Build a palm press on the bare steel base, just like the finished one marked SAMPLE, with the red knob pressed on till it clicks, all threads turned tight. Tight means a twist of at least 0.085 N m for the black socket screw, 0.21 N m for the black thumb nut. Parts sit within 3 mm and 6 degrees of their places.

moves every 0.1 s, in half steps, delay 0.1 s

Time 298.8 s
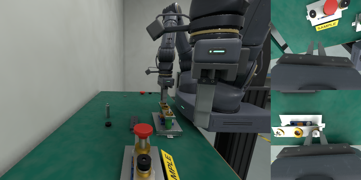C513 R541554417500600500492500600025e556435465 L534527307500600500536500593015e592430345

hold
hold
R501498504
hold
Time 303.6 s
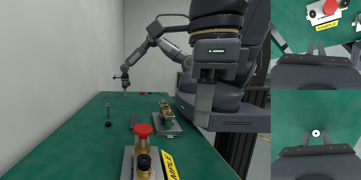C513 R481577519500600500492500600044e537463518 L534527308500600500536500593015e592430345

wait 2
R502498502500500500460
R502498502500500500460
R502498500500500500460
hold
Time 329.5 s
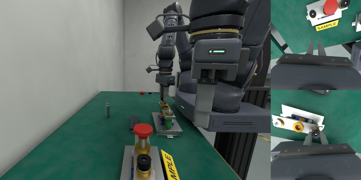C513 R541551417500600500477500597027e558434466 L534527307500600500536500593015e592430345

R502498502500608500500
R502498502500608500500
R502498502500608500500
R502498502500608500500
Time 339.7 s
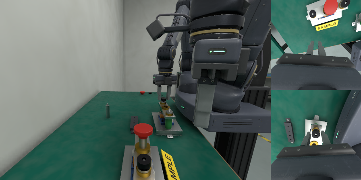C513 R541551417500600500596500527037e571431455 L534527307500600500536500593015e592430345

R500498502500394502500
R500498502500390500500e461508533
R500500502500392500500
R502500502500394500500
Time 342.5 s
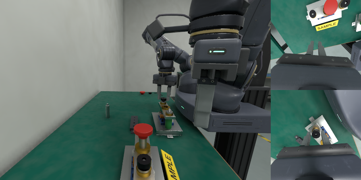C513 R541551417500600500590500456037e527460486 L534527307500600500536500593015e592430345

R502500502498478500500
R502500502500496500500
hold
hold
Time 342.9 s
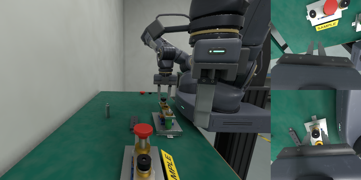C513 R541551417500600500599500484037e526462487 L534527307500600500536500593015e592430345

R500498502500500500463
hold
R502500502
hold
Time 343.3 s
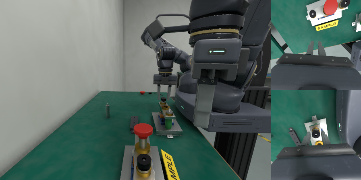C513 R541551417500600500599500484037e526462487 L534527307500600500536500593015e592430345

hold
hold
R502498502500508500500
R502498502500544500500
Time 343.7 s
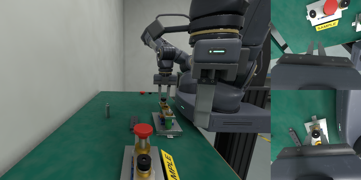C513 R541551417500600500599500484028e526462487 L534527307500600500536500593015e592430345

R502498502498584500500e515478493
R502500502500604500500
R502500502500606500500
R502500502500608500500
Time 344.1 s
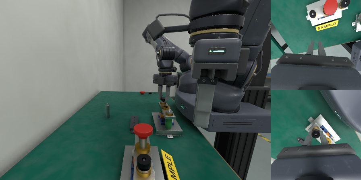C513 R541552417500600500565500424027e530456485 L534527307500600500536500593015e592430345

R502500502500610500500
R502498502500608502500
R502500502500608502500e524474486
R502500502500610500500
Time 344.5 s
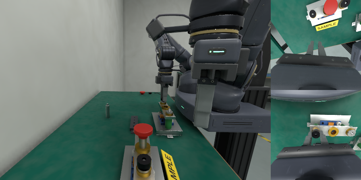C513 R541552417500600500499500400027e534451483 L534527307500600500536500593015e592430345

R502500502500608500500
R502500502500608500500
R502500502500608500500
R502500502500610500500
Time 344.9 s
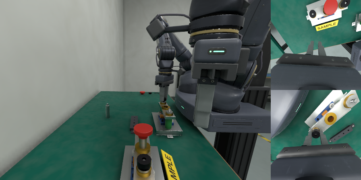C513 R541552417500600500422500437027e541444478 L534527307500600500536500593015e592430345

R502500502500610500500
R502500502500606500500
R502498502500606500500
R502498502500608500500
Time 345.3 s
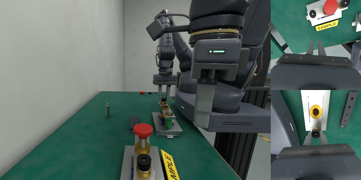C513 R541552417500600500401500512027e548439474 L534527307500600500536500593015e592431345

R502498502500610500500
R502500502500610500500
R502500502500608500500e525486479
R502500502500606500500
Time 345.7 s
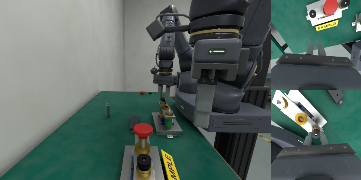C513 R541552417500600500433500574027e553436470 L534527307500600500536500593015e592430345

R502500502500606500500
R502500502500608500500
R502500502500606500500
R502500502500606500500
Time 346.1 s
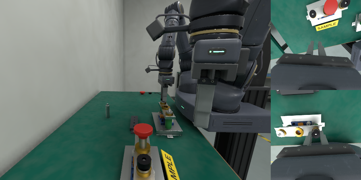C513 R541552417500600500505500600027e559434465 L534527307500600500536500593015e592430345

R502498502500610500500
R502498502500606500500
R502498502500608500500
R502500502500606500500
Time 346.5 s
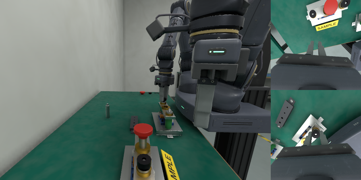C513 R541552417500600500581500558027e568431458 L534527307500600500536500593015e592430345

R502498502500602500500e526498475
R502498502500564500500
hold
hold
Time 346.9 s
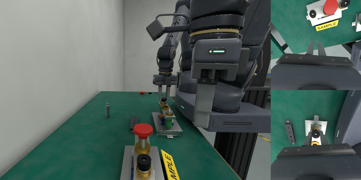C513 R541552417500600500599500513027e571431454 L534527307500600500536500593015e592430345

hold
R502498502500500500510
hold
hold
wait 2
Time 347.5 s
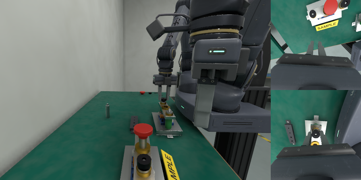C513 R541552417500600500599500513037e572431454 L534527307500600500536500593015e592430345

R500500502
R500500502500476500500
R500500502500434500500
R502498502500404500500
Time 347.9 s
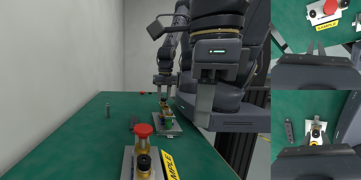C513 R541552417500600500594500534037e569431456 L534527307500600500536500593015e592430345

R503498504500392500500
R502500502500392500500
R500500502500394500500
R500498502500392500500
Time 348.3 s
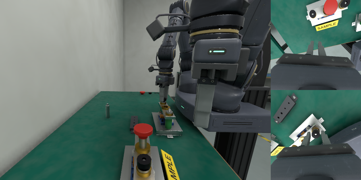C513 R541552417500600500550500586037e565432460 L534527307500600500536500593015e592430345

R502498502500392500500
R502500502500390500500
R502500502500390500500
R502498502500394500500e464516529
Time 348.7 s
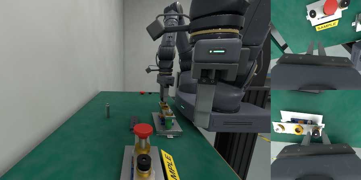C513 R541552417500600500472500596037e558434465 L534527307500600500536500593015e592430345

R502498502500394500500
R500500502500392500500
R502500502500394500500
R502500502500392500500
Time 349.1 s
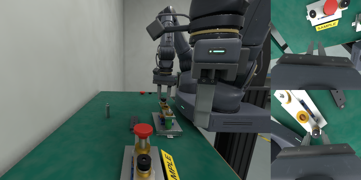C513 R541552417500600500408500539037e549438472 L534527307500600500536500593015e592430345

R502498502500392500500
R502500502500392500500
R502500502500390500500
R503500504500392500500
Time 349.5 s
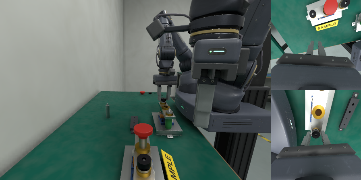C513 R541552417500600500404500471037e545441476 L534527307500600500536500593015e592430345

R502498502500392500500
R502498502500392500500
R500500502500392500500
R500500502500392500500e467532520
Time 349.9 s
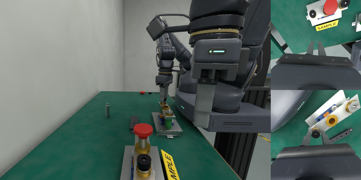C513 R541552417500600500455500411037e539446480 L534527307500600500536500593015e592430345

R502500502500392500500
R502500502500394500500
R502500502500392500500
R500498502498392500500
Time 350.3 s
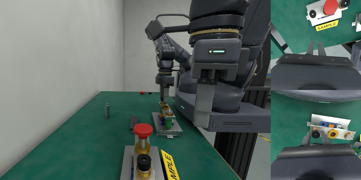C513 R541552417500600500541500409037e531454484 L534527307500600500536500593015e592430345

R502498502500390500500
R502500502500390500500e474538513
R502500502500392500500
R500500502500416500500
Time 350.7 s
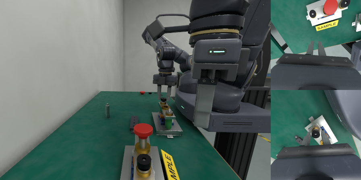C513 R541552417500600500590500457037e527459486 L534527307500600500536500593015e592430345

R502498502500458500500
hold
hold
hold
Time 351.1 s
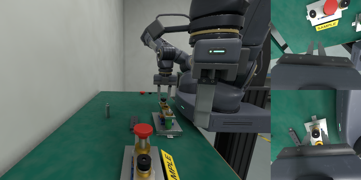C513 R541552417500600500599500484037e525463487 L534527307500600500536500593015e592430345

R500500502500500500463
hold
hold
R502498502
hold
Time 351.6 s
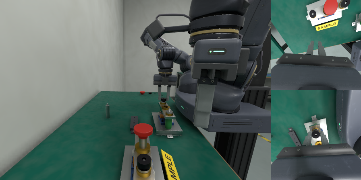C513 R541552417500600500599500484029e525463487 L534527307500600500536500593015e592430345

hold
R502498502498524500500
R502498502498566500500
R502498502500596500500
R502498502500604500500e518472489
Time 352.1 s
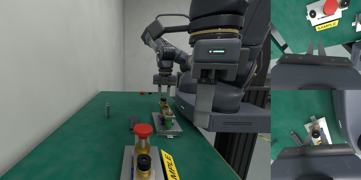C513 R541552417500600500589500454029e528459486 L534527307500600500536500593015e592430345

R502498502500606500500
R502498502500606500500
R502498502500606500500
R502498502500606500500
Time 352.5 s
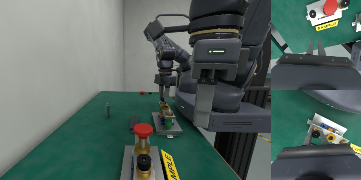C513 R541552417500600500530500405029e533452483 L534527307500600500536500593015e592430345

R502498502500606500500
R502498502500608500500e524476486
R502498502500606500500
R502498502500608500500
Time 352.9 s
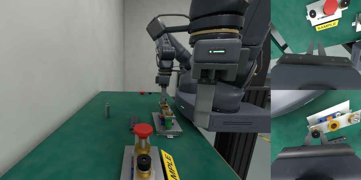C513 R541552417500600500454500411029e538447480 L534527307500600500536500593015e592430345

R502498502500606500500
R502498502500604500500
R502498502500604500500
R502498502500608500500
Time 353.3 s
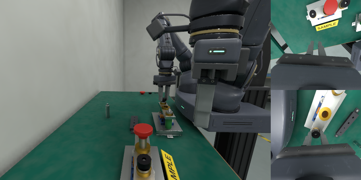C513 R541552417500600500408500460029e543443477 L534527307500600500536500593015e592430345

R502498502500608500500
R502498502500606500500
R502498502500606500500
R502498502500606500500
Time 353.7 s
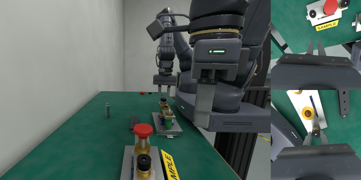C513 R541552417500600500407500538029e549438472 L534527307500600500536500593015e592430345

R502498502500606500500
R500498502500606500500e525488481
R500498502500606500500
R500498502500608500500
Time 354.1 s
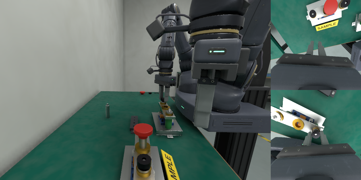C513 R541552417500600500460500592029e555435467 L534527307500600500536500593015e592430345

R500498502500608500500
R500498502500606502500
R500498502500606502500
R500498502500608500500
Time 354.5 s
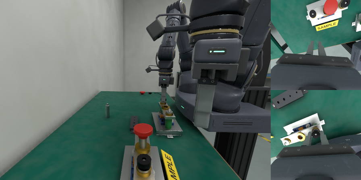C513 R541552417500600500537500593029e562433462 L534527307500600500536500593015e592430345

R500498502500608500500
R500498502500608500500
R500498502500584502500
R500498502500544502500
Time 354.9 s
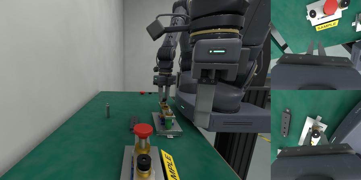C513 R541552417500600500595500532029e570431455 L534527307500600500536500593015e592430345

hold
hold
R502498502500502500517
hold
hold
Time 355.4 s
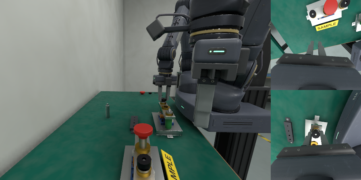C513 R541552417500600500598500522029e571431454 L534527307500600500536500593015e592430345

hold
hold
hold
R500496502
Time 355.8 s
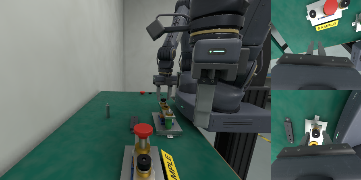C513 R541552417500600500598500521046e571431454 L534527307500600500536500593015e592430345

R501478504500498500500e504492522
R502458510500496500500
R501460538500486500500
R500476571500474500500
